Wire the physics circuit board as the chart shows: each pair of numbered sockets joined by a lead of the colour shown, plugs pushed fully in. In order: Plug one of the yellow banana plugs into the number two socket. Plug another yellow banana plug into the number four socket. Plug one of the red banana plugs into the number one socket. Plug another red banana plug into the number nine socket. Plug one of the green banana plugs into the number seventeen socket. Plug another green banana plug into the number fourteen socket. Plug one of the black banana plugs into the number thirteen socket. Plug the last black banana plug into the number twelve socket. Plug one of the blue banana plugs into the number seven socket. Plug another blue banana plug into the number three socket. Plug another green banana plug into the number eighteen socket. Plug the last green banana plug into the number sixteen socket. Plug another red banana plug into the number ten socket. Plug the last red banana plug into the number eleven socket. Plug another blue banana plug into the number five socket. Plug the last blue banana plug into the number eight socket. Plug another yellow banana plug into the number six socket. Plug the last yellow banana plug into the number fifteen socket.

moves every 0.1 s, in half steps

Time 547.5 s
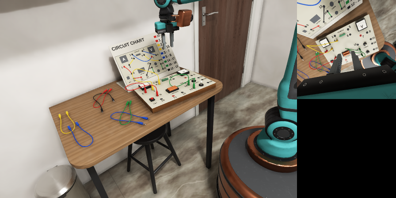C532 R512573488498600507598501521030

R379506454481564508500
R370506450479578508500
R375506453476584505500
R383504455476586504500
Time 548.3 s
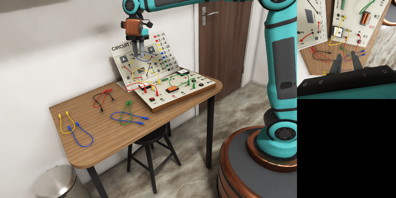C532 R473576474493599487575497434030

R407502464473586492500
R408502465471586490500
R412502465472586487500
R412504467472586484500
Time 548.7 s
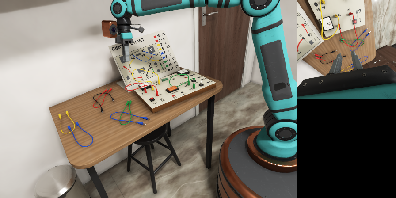C532 R457577468490596476534480408030

R412506465471584481500
R413516467470584477500
R418524467470582474500
R423538469471580469500
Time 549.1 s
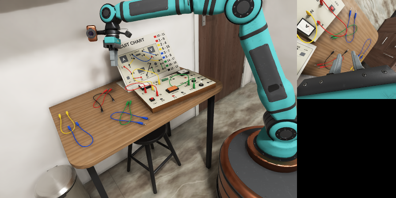C532 R442579463488593465483464408030

R431550471470578465500
R440562474469576461500
R446570479471574458500
R451578479471572454500
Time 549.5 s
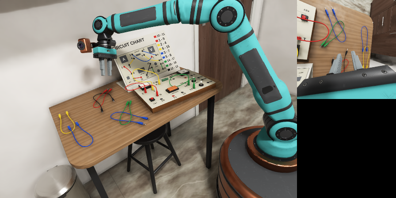C532 R431589459490588454438459434030

R451584479473570451500
R450590479473568449500
R447596478476568448500
R445606478476564445500
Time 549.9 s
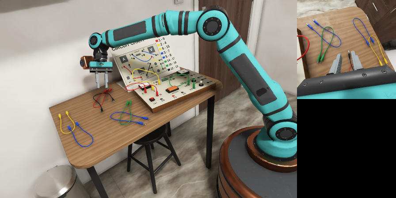C532 R422605455495582444408475472030

R447610479479556446500
R461600483485540460500
R478580488492524475500
R493546494497512489500
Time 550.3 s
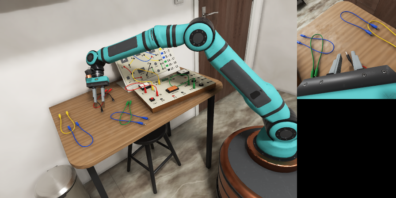C532 R414622452499577436400498499030

hold
R501504498
hold
hold
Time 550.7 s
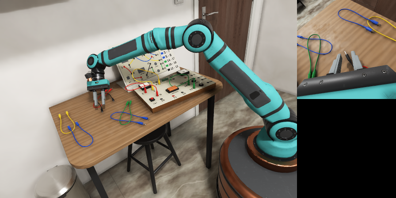C532 R414625452499577436400500502030

hold
R502506501500488500493
R501514502500474500500
R501524504500458500500
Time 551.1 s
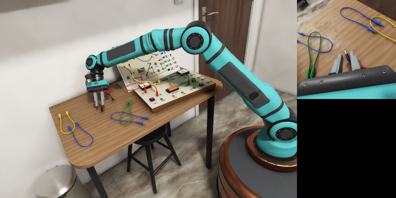C532 R414627453505577436400500493023

R501528504500452500500
R500530504500460500500
R503530504500474500477
R503522502
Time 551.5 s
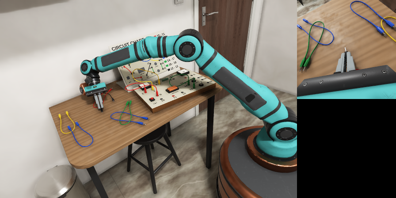C532 R414631453517577438404500473005

hold
hold
hold
hold
hold
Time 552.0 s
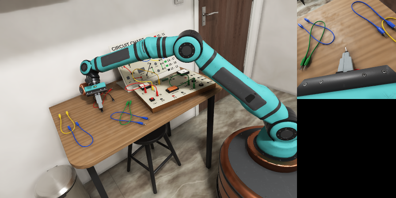C532 R414631454519576438404500471000

hold
hold
hold
hold
R502504497
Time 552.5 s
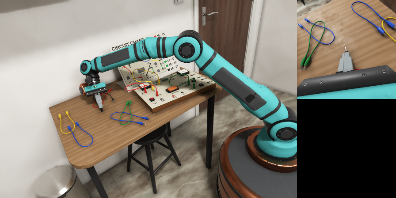C532 R414631454519576438404500471000

R502494497503502499530
R502482497
R502476497
R503470499
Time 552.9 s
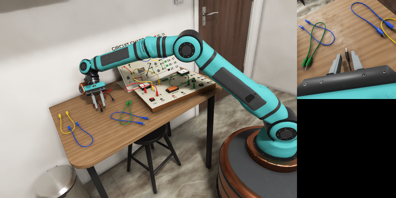C532 R414629453519577439404501471030

R503476499
hold
hold
R503494499
hold
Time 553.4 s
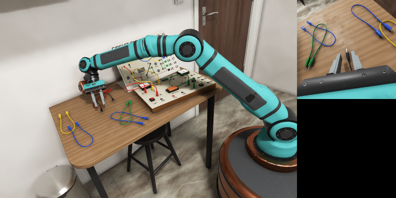C532 R414627453519577439404500471030

hold
hold
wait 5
R501512498500498500493
R500526496
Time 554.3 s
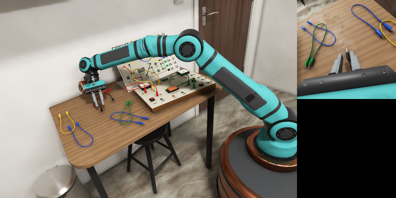C532 R414628454519577439404500471023

R500536496
R501532498
R503520499
hold
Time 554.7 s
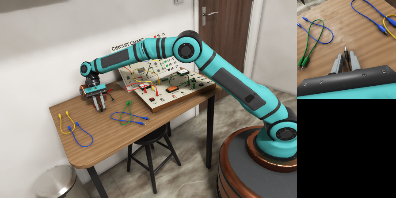C532 R414633453519577439404501471023

hold
R501498498499500502477
hold
hold
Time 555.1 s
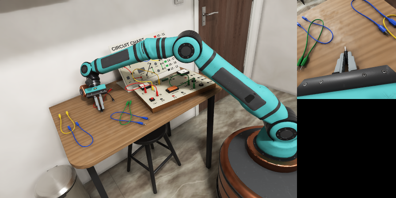C532 R414634453519576438404500471010

hold
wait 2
R504466498502498501500
R503430495501496506500
R509386486502490515500
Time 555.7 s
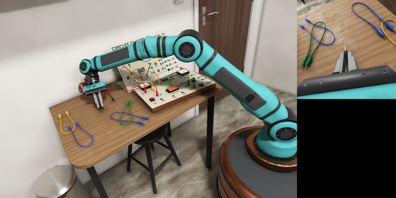C532 R414628453519577439405499469010

R514360478503486525500
R521344471502480534500
R522336467501476538500
R525334464502474540500
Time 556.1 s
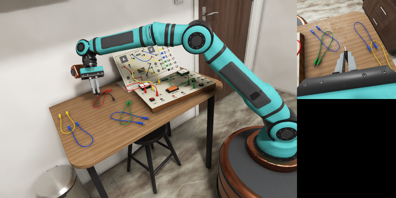C532 R417602449510581442411481458010

R525336461503472542500
R530338457504468542500
R536340452503466543500
R547348443503464542500
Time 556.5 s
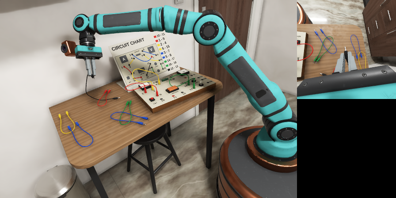C532 R421575441501583445428462442010

R560356431501462540500
R575372419502458538500
R590388408501456533500
R602408400501452531500
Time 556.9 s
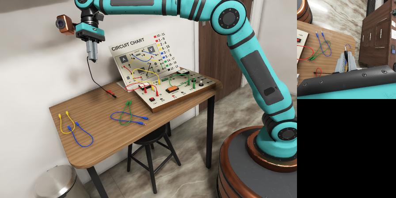C532 R434555428496584445454450427010

R615424397499450528500
R629440405498450526500
R642450418498452524500
R654462439499454522500
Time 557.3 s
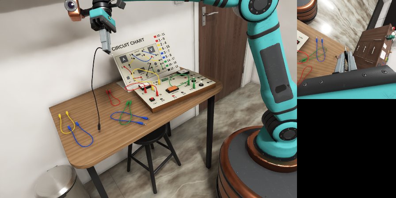C532 R455545413499583444485445418010

R664474460497456522500
R669488487497460520500
R670496506497464520500
R670504521498468522500
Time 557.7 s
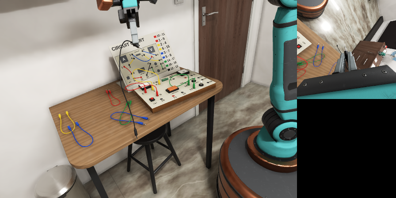C532 R483543410502582443511443419010

R668510529498470522500
R665514538499472524500
R661516545499474524500
R657520552500478526500
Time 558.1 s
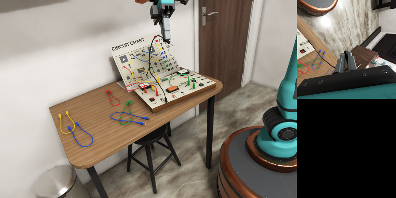C532 R511545417499581441532445423010

R655522561501484526500
R652526567503488528500
R646528572504494528500
R638530577506498527500
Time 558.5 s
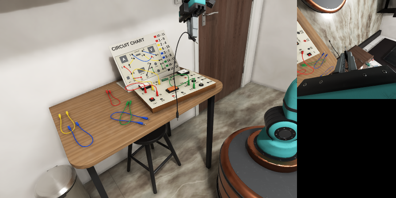C532 R533549427490580441545451425010

R631530579508502527500
R620530576509508524500
R612528572510512522500
R605528570512514521500
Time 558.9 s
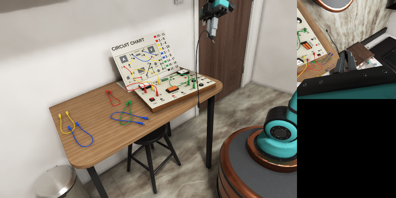C532 R556555441474579445549462422010

R598526566514516517500
R592524562515518516500
R587522559515520514500
R584522558514522511500
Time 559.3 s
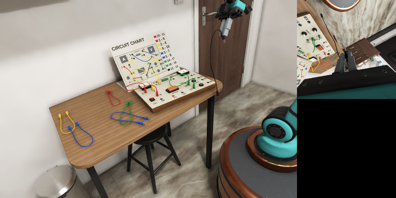C532 R571559451460579454545473415010

R581522556515524510500
R580522557515526509500
R580520558514526507500
R580522559512526507500
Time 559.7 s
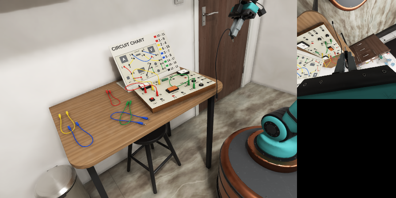C532 R585563461449579467533483407010

R581522562513526506500
R579526570511524505500
R578532589507520505500
R572538609503512504500
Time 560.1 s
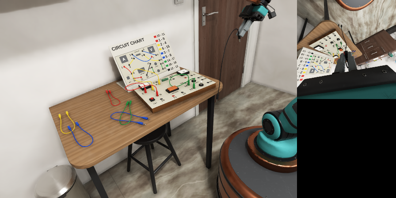C532 R598568473441578478522490403010

R555542629499498506500
R528546642495484508500
R495548650495470510500
R464550647495460512500
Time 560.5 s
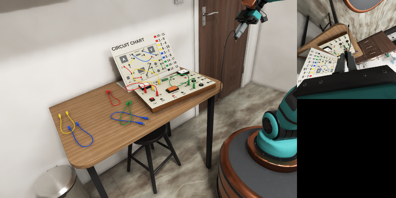C532 R602576496440575471533489406010

R436550631498452514500
R412550611499450514500
R392550577500448515500
R379550540499446514500
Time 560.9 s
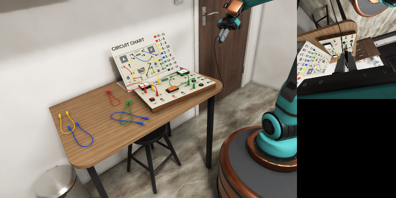C532 R587585514447570453560491420010

R368550494499444515500
R363546458500442516500
R363542428500442514500
R368540412499446514500
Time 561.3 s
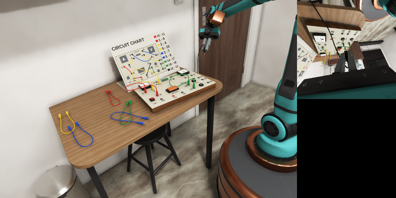C532 R564593508461566436584497445010

R369540406499460510500
R372542404498476507500
R376548405
R389556414
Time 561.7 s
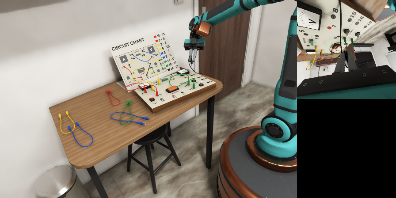C532 R542601492469565431591499458010

R418566435
R447572457
R476572478
R493562490
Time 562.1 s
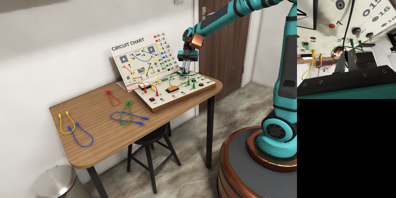C532 R533613485468564430591500458010

R499540496500500500500
hold
hold
hold
